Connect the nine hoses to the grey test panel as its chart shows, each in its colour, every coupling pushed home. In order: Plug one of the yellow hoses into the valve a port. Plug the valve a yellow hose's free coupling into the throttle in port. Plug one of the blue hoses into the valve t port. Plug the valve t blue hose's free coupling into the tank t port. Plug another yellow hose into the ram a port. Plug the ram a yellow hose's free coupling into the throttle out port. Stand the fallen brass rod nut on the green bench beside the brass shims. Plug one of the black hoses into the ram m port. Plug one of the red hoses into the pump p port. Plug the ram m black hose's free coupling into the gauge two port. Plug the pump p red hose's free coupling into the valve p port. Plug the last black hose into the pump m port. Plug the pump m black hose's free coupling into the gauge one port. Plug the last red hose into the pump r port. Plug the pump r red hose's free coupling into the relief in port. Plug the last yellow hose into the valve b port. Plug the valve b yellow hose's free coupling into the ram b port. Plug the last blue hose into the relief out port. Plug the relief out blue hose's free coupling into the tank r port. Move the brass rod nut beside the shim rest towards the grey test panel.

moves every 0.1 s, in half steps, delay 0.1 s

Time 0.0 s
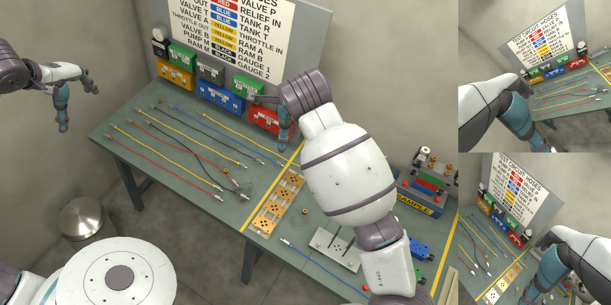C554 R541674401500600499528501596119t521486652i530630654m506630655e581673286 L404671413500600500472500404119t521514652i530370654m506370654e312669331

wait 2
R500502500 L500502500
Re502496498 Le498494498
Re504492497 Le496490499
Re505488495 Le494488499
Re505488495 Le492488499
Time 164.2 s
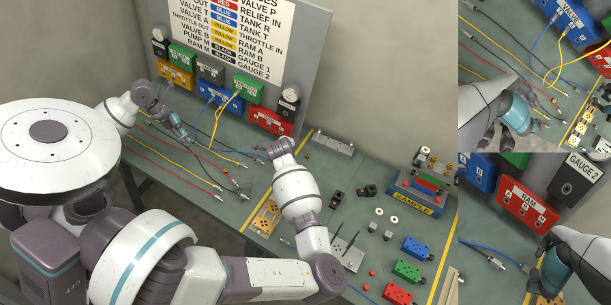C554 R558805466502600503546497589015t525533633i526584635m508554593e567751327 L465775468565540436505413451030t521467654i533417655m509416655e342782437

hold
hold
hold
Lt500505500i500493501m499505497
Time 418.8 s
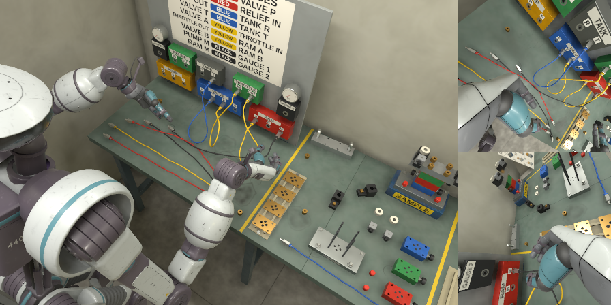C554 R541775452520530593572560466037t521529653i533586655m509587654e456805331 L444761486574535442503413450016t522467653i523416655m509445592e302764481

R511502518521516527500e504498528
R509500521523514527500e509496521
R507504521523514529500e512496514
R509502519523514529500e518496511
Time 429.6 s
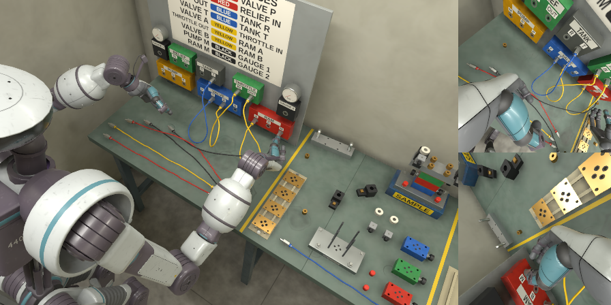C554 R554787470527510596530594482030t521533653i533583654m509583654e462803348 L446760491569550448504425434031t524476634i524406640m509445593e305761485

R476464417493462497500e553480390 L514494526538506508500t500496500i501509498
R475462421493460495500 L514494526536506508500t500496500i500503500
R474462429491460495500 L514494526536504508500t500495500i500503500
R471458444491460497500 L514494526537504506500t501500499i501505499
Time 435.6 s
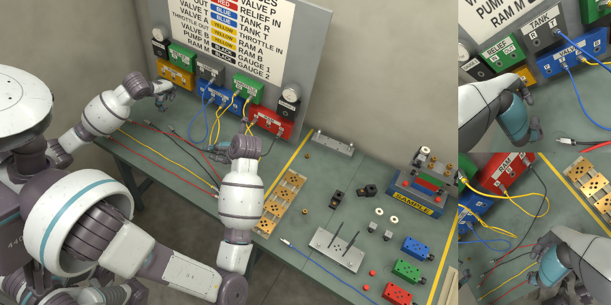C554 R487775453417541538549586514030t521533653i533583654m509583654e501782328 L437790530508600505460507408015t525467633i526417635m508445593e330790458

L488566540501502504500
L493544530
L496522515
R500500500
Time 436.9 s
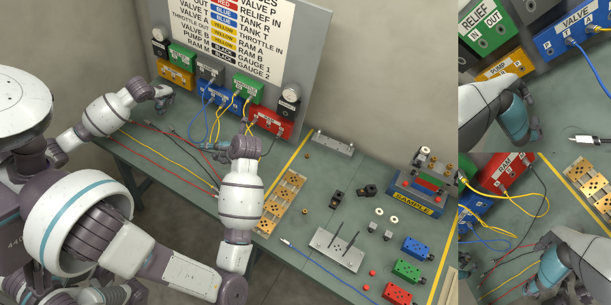C554 R487775453417541538549586514066t521501655i527618656m507557617e501782328 L433807541501600504456504410015t525467633i526417635m508445593e327790458

Ri497503499m501499493
Rm500500496
R498500502t500501501i499498501m500501496 L500496500
R485500510t500505501i500495501 L498480498
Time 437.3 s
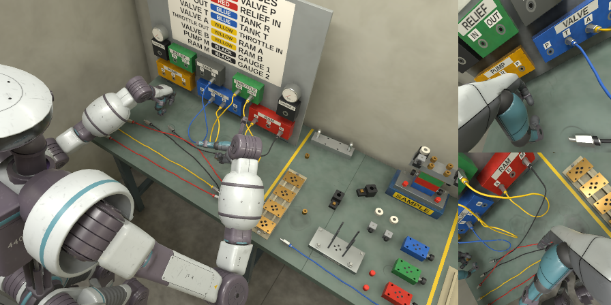C554 R487775453417541538549586514084t521486652i522629653m508554595e501782328 L433807541501600504456504410015t525467633i526417635m508445593e327790458

R471500521t500508501i500491501 L489464498
R451500534t500511501i500491500 L466452491
R436500545t500511501i500491500 L443448483500498500500
R427500550i500491500 L424460478498496498500e436496494
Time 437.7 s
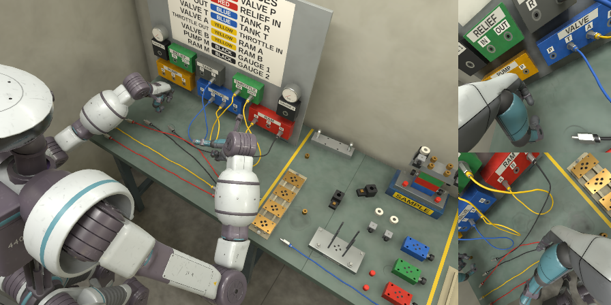C554 R483775456417541538549586514075t521492653i522620655m508555593e500783332 L431802540501600504456504410015t525467633i526417635m508445593e325789459

R425500551i500490500 L413478474498494498500e424496482
R429500548t500502498i500490500 L406488471498494500500
R436498545t500505499i500490500 L406490471
R451502534t500508500i500490500 L410508470498496500500
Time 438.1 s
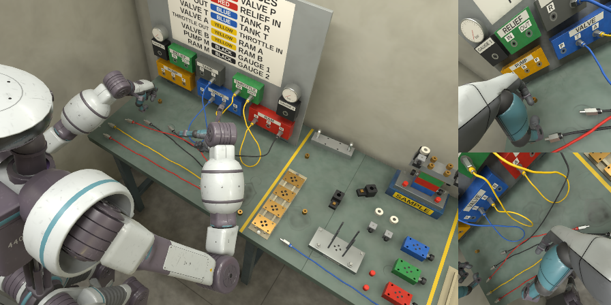C554 R465775468417541537549586514058t521502654i522606655m508555593e495787344 L412794534502600504460504409015t525467633i526417635m508445593e309788455

R465500524t500510500i500489500 L415524473498496500500
R483500511t500511500i500489500 L425544478
Rt500511500i501489500 L440556481498498502500
Rt500510500i501494500 L459552486
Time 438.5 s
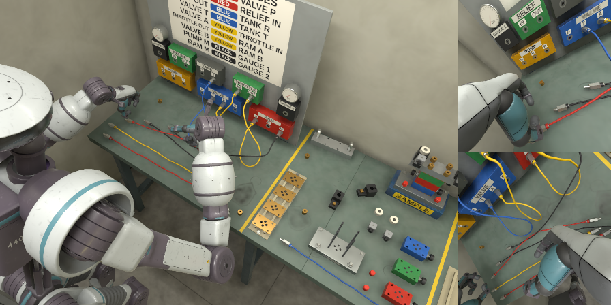C554 R457775473417541538549586514040t521513653i522593655m508555593e491788351 L394799528502600503462504408015t525467633i526417635m508445593e292788444

Rt500510500i501494500 L476536492
Rt500510500 L489520496
Rt500510500
Rt501507499i501491498m500500499
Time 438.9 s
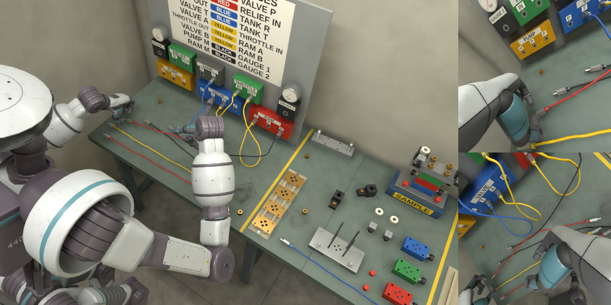C554 R457775473417541538549586514025t521524653i523585655m508554593e491788350 L388807526502600503462503407015t525467633i526417635m508445593e286788438

Rt500500499i500499500m501500500
Rt500501500m500500501 L500502502
Rt500507499i500496499m500500499 L505512505502500500500
Rt501519496i502482495m500500496 L508524509
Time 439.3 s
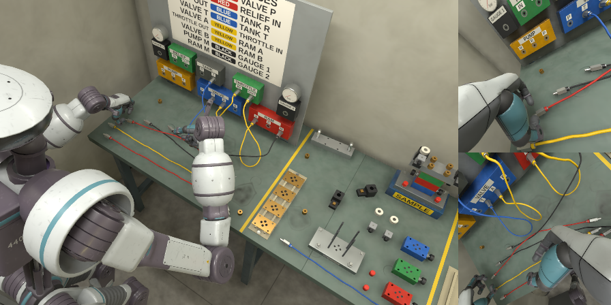C554 R457775473417541538549586514017t521531653i523582655m509554593e491788350 L388807526501600503462503407015t525467633i526417635m508445593e286788438

Rt500500501i500502500m500500501 L505530505
Ri499509502m500500502 L503530504
L500528500
Rt500496500 L500526500
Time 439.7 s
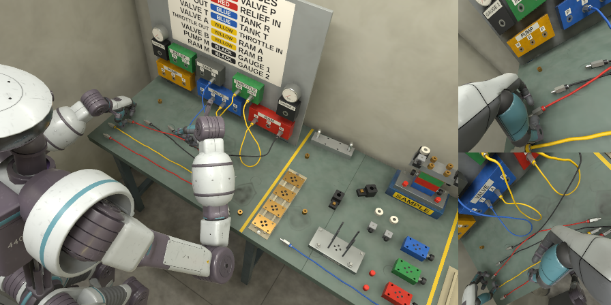C554 R457775473417541538549586514010t522536653i524579654m509554593e491788350 L389813527501600503462504408015t525467633i526417635m508445593e287789436

L500514500
L500504500
hold
hold
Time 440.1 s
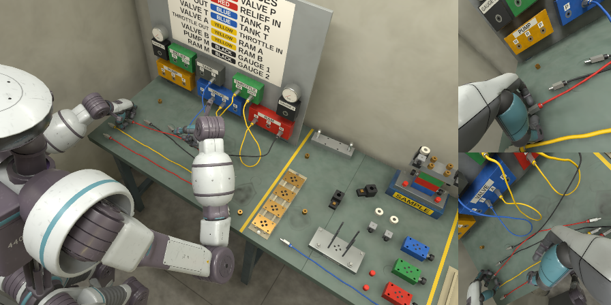C554 R457775473417541538549586514016t522533653i523583655m509555593e491788350 L389816527501600504462504408015t525467633i526417635m508445593e287790435

Lt499499500i500501500
Lt499495500i500505500
hold
Li500505500
Li500505500
Li500505500
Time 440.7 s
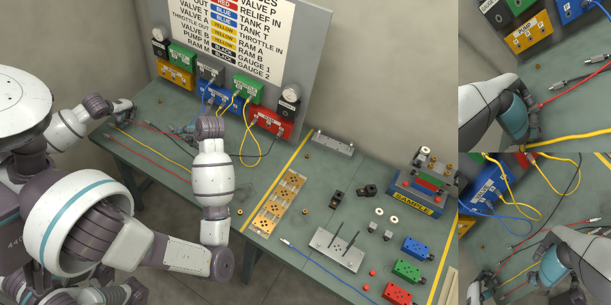C554 R457775473417541538549586514016t522533653i523583655m509555593e491788350 L389816527501600504462504408008t524462633i526422635m508445593e287790435

Lt500499500i500505500
Lt500497500i500500501
Lt500499499i500501499
Lt501495498i501505497m500500497
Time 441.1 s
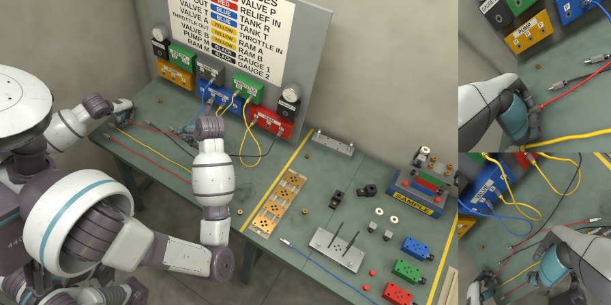C554 R457775473417541538549586514016t522533653i523583655m509555593e491788350 L389816527502600504462504408005t524461633i527426636m508445593e287790435

Lt502492496i502509495m500501496
Li502509496
Lt501490496i501509496m500500496
Li501509497m500500496
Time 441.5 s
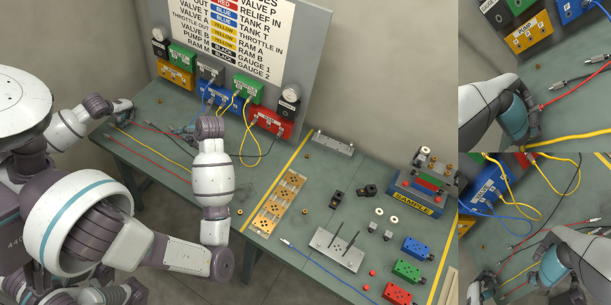C554 R457775473417541538549586514016t522533653i523583655m509555593e491788350 L389816527502600504462504408003t524460632i527428634m508446589e287790435

Lm500500496
Lm500500496
Lm500500496
hold
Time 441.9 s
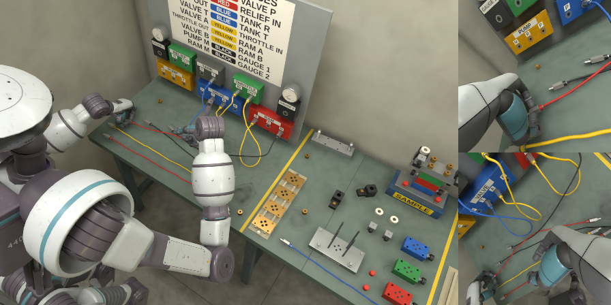C554 R457775473417541538549586514016t522533653i523583655m509555593e491788350 L389816527502600504462504408002t524459632i527428635m509446584e287790435

Lm500500496
L500500500
L500486500
L502470498i502509495m500498499
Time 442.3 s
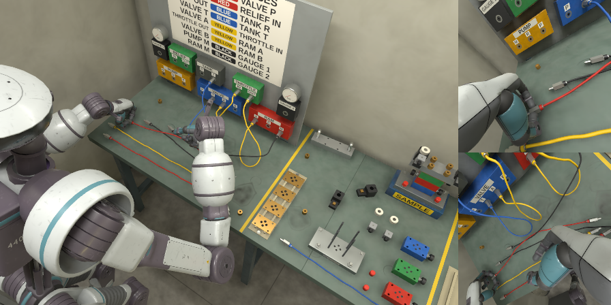C554 R457775473417541538549586514016t522533653i523583655m509555593e491788350 L389816527501600503462504407001t524459632i527428635m509446579e287790435

L513454490504504497500
L525444478505510495500
R500500500 L537442466507514493500
L546444458509518491500e497496509
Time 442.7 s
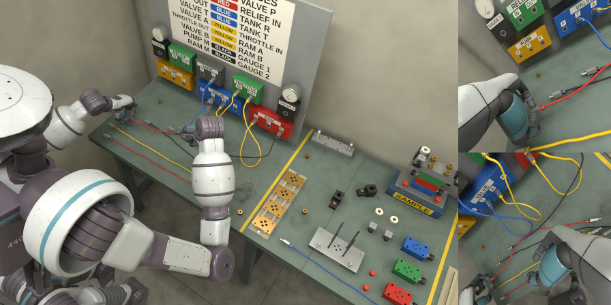C554 R457775473417541538549586514016t522533653i523583655m509555593e491788350 L392806524504600506458507410002t524459632i527429635m509444579e287789437

L551450453511522490500
L553458451512524488500t502490497i502510495
L553470451512524486500
L549478454512524486500
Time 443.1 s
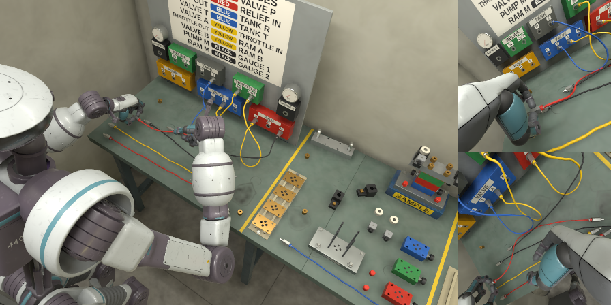C554 R457775473417541538549586514016t522533653i523583655m509555593e491788351 L403796516512598513447517417002t524459632i528429635m509444579e287789437

L547484454512524486500
L548486456512524486500
L548486456512526486500
R498502502 L548484456514526486500
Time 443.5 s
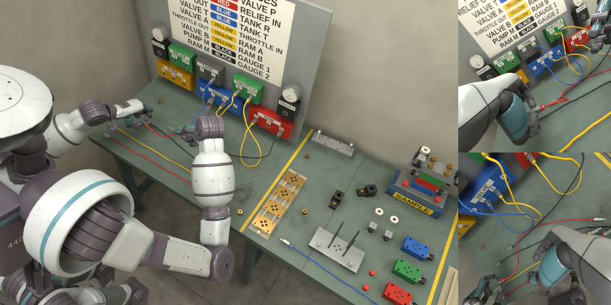C554 R457775473417541538549586514016t522533653i523583655m509555593e491788351 L414792506523595519435530430002t524458633i528428635m509444579e285789434

R483508509 L548486456514524486500
R466514518 L548488456512524486500
R452522528502502500500 L548486458512526486500
R443526534 L544486460512524486500
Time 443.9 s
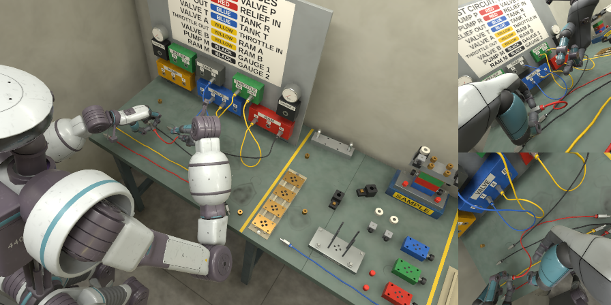C554 R454776475417541537549586514016t522533653i523583655m509555593e489789352 L425789497536590523427543446002t524458633i528428635m509444579e284789433

R448524531 L537490468510520488500
R463516520 L528492475507516491500
R481508509 L516496487
hold
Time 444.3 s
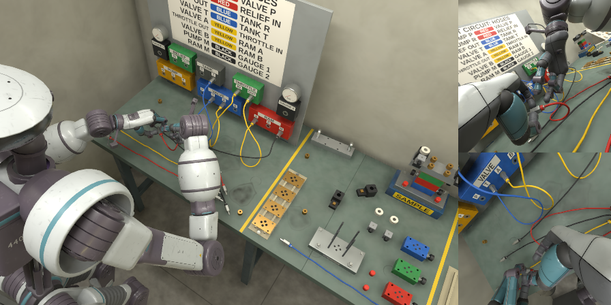C554 R443781481417541538549586514016t522533653i523583655m509555593e483792357 L434786489547585524424553462002t524458633i528428635m509444579e284788436

hold
hold
R494506499505502503500
R486512498507504505500
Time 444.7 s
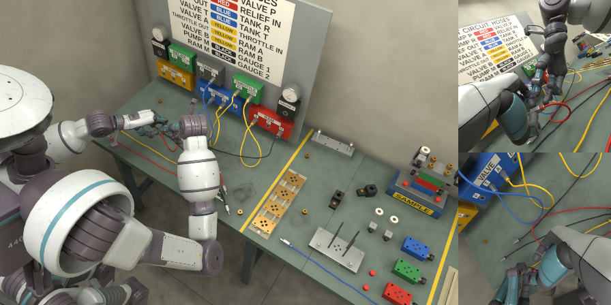C554 R443781481417540539549586515016t522533653i523583655m509555593e483792357 L434786489547585523424553462002t524458633i528428635m509444579e284788436

R477516498509506505500
R474516502509506505500 L500498498
R475516506507504503500
R479512509
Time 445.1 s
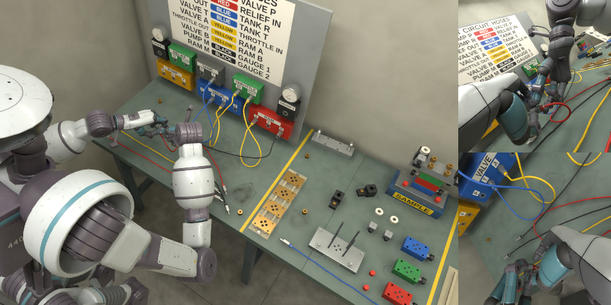C554 R438784481417535544546587518016t522533653i523583655m509555593e478796352 L434786489547585523424553462002t524458633i528428635m509444579e284788436

R487506508
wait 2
L500500500
Rt500501500i500498500
Rt500505500i500495500
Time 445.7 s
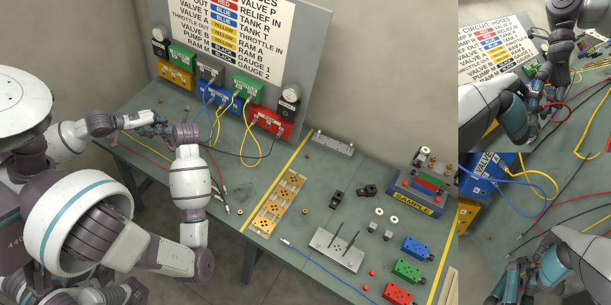C554 R435785482417534545546587518016t522533653i523583655m509555593e475797352 L434786489547585523424553462002t524458633i528428635m509444579e284788436

Ri500495500
Ri501495500
Rt500503500i501495500
Rt500503500i501495500
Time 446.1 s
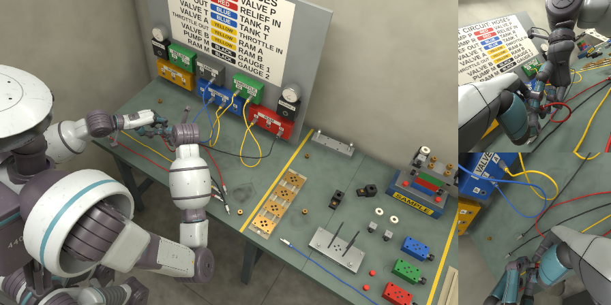C554 R435786482417534545546587518008t522537653i524577655m509555593e475797352 L434786489547585523424553462002t524458633i528428635m509444579e284788436

Rt499503500i500495500
Rt499504500i500495500
Rt500504500i500500499
Rt501504499i501495498
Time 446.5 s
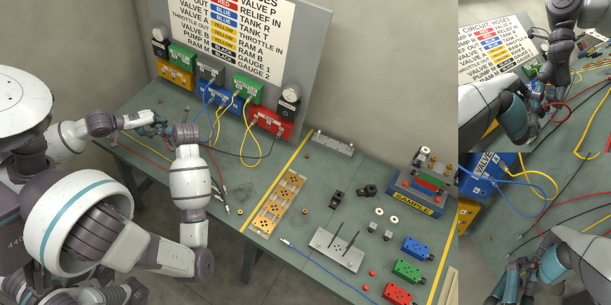C554 R436786482417534545546587518004t521540653i524573656m509555593e475797352 L434786489547585523424553462002t524458633i528429635m509444579e284788436

Rt501512496i502486495m500500497
R500500500t502520493i504478492m500499496
Rt502522492i504476491
Rm500500496 Lt503491496
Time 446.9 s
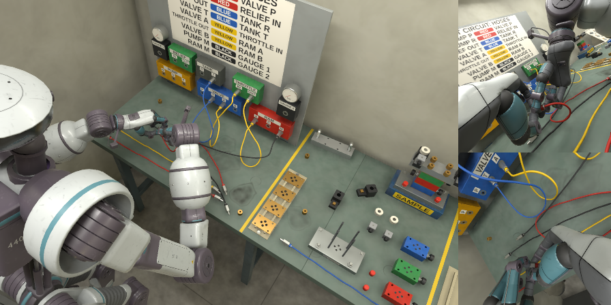C554 R435786482417534545546587518001t522541653i524572654m509554590e475797352 L434786489547585523424553462002t524458633i528428635m509444579e284788436

Rm500500496
Rm500500496
Rm500500496
hold
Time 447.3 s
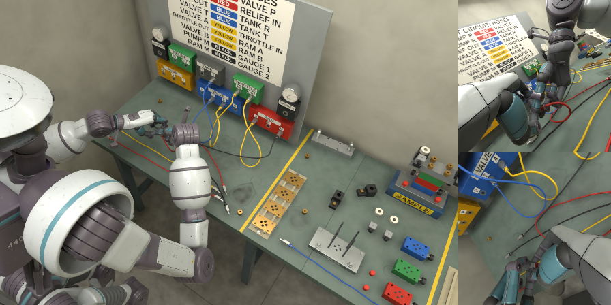C554 R436786482417534545546587518001t521542653i524571655m509554585e475797352 L434786489547585523424553462002t525458633i528429635m509444579e284788436

Rm500500496 Le509512480
Le524528460
Rm500501497 Le532536448
Le537538443
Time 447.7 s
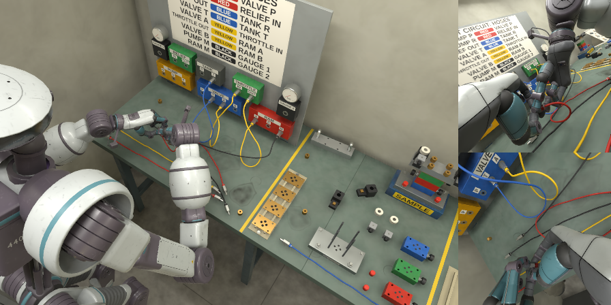C554 R436785482417534545546587518001t521542653i524571655m509554581e475797352 L434786489548585523424553462002t525458633i528429635m509444579e286790432

L500498502502500500500e541536443
Le543534442
Le547532442
Le552530443
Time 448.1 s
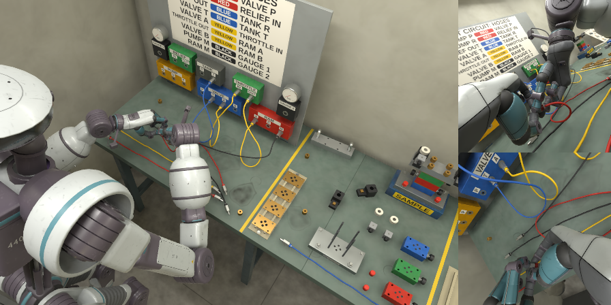C554 R436786482417534545546587518001t521542653i524571655m509555580e475797352 L434786489548585523424553463002t525458633i528429635m509444579e294798420

Le554528443
L500502500e556526442
Le546518456
hold
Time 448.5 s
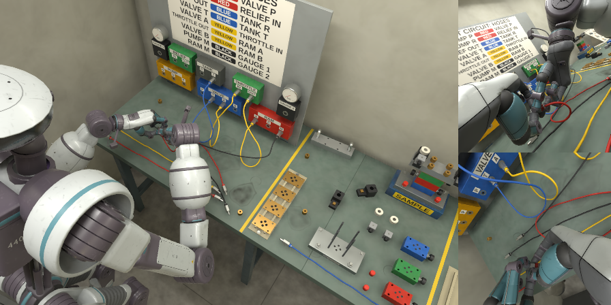C554 R436786482417534545546587518001t521542653i524571655m509555580e475797352 L434786489548585523424553463002t525458633i528429635m509444579e306803408

hold
hold
Lt501494498i500507497
Lt500499499i500502499
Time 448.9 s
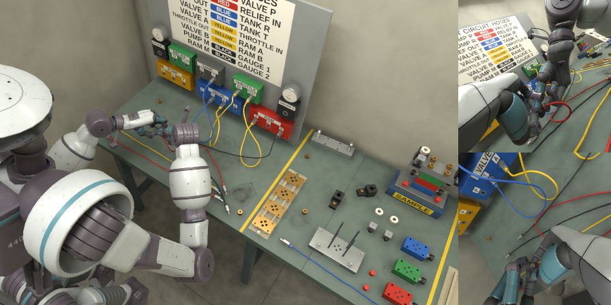C554 R435786482417535545546587518001t521542653i524571655m509555580e475797352 L434786489548585523424553463002t525458633i528429635m509444579e308804406

Lt500501500i500499500
hold
Lt500501500i500499500
Li500499500
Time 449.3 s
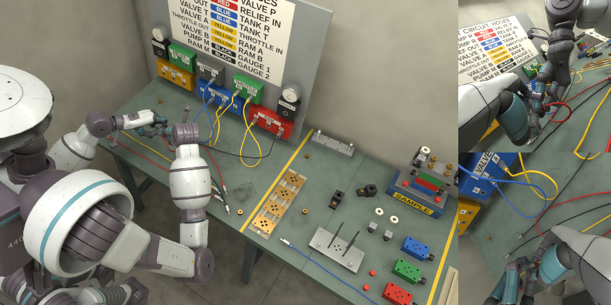C554 R435786482417535545546587518001t521542653i524572655m509555580e475797352 L434786489548585523424553463003t525460633i528428635m509444579e308804406

Lt500504500i500496500
L499500504t500508500i499490500m500501505
L489494520t500511500i498486499m500502509
L476482538498498500500t500507500i498491499m500502509
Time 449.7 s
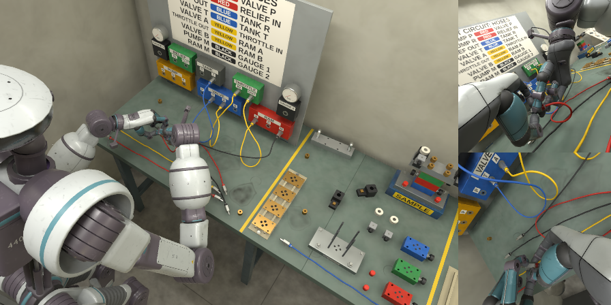C554 R436785482417534545546587518001t521542653i524571655m509555580e475797352 L434786490548585523424553463013t525465633i527420635m509445582e308804406

L464462552t499502500i498497500m500500507e486488551
Rt504522492i504478491m500501499 L453446558m500500505e482484562
L442440558498494502500m500500504
R500498500 L432446556497486505500
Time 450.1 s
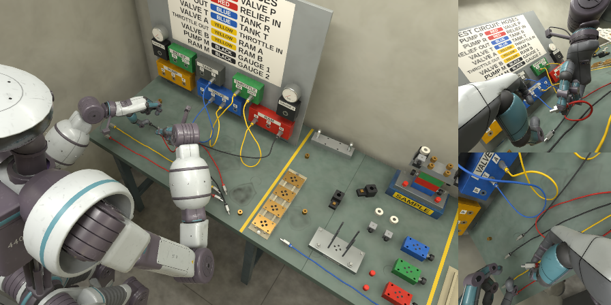C554 R436786482417534545546587518001t521542652i524571655m509556579e475797352 L425777501547585523424552461019t524469633i525415635m509446591e305802416

R498478500500506500500 L423464549493476509500
R496456501498514500500 L417486540492468511500e497500492
R490434504498524498500 L417498536492464511500e505506479
R487422510495532497500 L419502535492462511500e507506483
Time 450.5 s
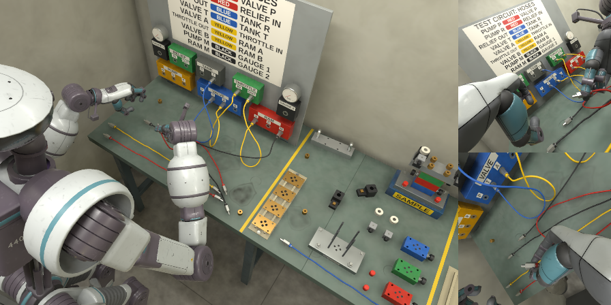C554 R435779483421535550547587514002t521542652i524572655m509556579e474797354 L408771511537589526430546445019t524469633i525415635m509446593e301800421

R482426525495534497500e487488573 L421502535492464513500e507504493
R478440540495536497500e513474579 L425502534492466513500
R474460555495536497500e529462580 L442502528493472509500
R474476563495536497500e509466584 L460502519495480507500
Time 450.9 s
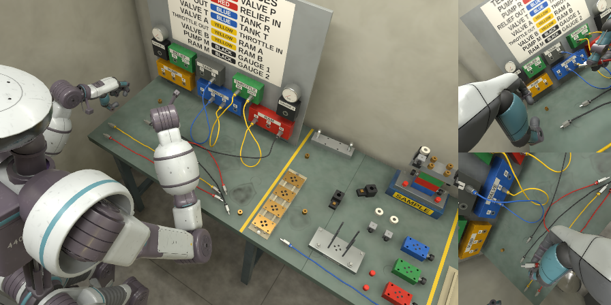C554 R432765490437539568551586499002t521542652i524572655m509556579e473794368 L391771518523593528443537426019t524469633i525415635m509446593e302801419

R471488572496536499500e471478586 L479502509
R468498578496536499500e447486586 L492502503498496502500
R469506582495536497500e440486583 L498500500500498502500
R477514585495536497500e441482574 L500500500
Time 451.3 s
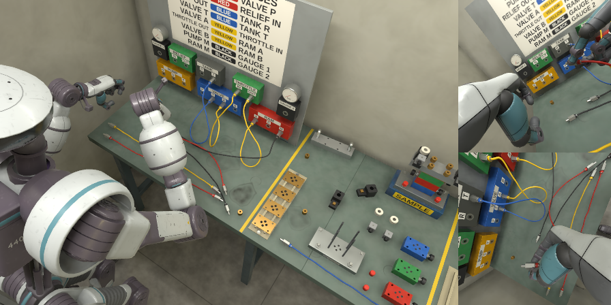C554 R426763506458542580550585482002t521542652i524572655m509556579e469789386 L387771520519594528448534422019t524469633i525415635m509446593e303801419

R492532586497534496500e447484561
R503548585497530496500e463484546
R518564574498526498500e485486533
R529566568498522498500e483492521
